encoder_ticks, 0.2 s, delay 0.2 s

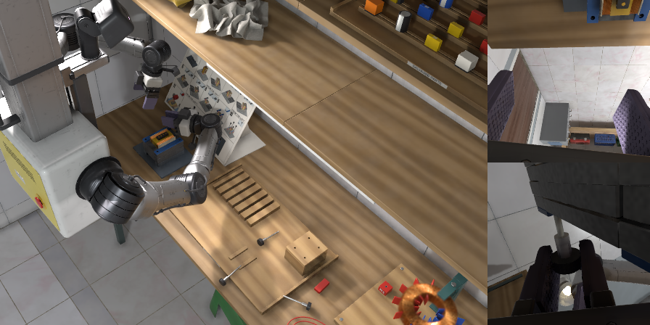R joints 43 -8 -44 50 107 -78 89, 490 186 129, -45 89 -11, -89 -45 0, 22. L joints 84 46 -87 112 100 -104 49, 425 217 252, -32 11 -94, -31 -95 0, 94. Torso joints 387. Base. Camera -344 -1048 1544, 47 47 -74, 73 -68 3
2535,1953,1544,2615,3269,1157,3058,22,3000,2574,1060,3326,3188,869,2611,94,387,0,0,2048

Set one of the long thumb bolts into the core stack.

2535,1947,1546,2590,3269,1153,3037,0,3000,2574,1060,3326,3188,869,2611,94,387,0,0,2048
